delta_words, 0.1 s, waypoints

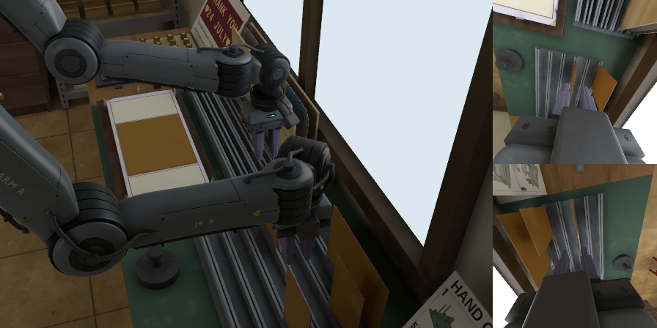R 89 774 694, 0 100 0, -95 0 -32, 24. L 43 774 985, 1 100 0, 95 -1 32, 23. Base. Camera 1021, 0 64 77, 100 0 0

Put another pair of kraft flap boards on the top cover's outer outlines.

R away 1 tipaway 0 L away 2 tipaway 0 B504472501
